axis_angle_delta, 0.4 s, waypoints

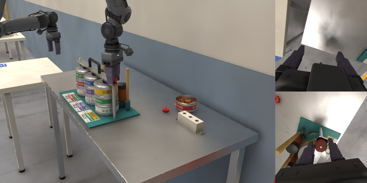R 184 -431 201, -1 -1 -100, -92 -39 1, 41. L 257 296 179, 0 0 -100, 0 -100 0, 94. Base. Camera -451 -1308 583, 61 69 -38, 75 -66 0

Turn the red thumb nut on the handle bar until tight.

right position: 0.0 0.0 0.0; rotation: 0.01 0.01 1.00 46.6
left position: 0.0 0.0 0.0
base: 0.0 0.0 0.0
